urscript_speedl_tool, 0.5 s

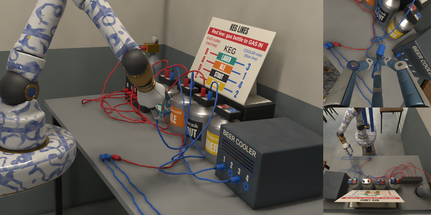R 27 470 1272, 34 78 53, 82 3 -57, 0, tips 0 -10 146, 8 6 145, -3 3 146. Base. Camera 1478, 2 33 94, 100 -6 0

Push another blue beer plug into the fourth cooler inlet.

speedl(in_tool([-0.088, 0.186, 0.054, -0.35, 0.08, 0.42]), a=5)
rq_move(255)
set_thumb([0.000, 0.000, 0.000])
set_index([0.000, 0.000, 0.000])
set_middle([0.000, 0.000, 0.000])
set_base([0.000, 0.000, 0.000])
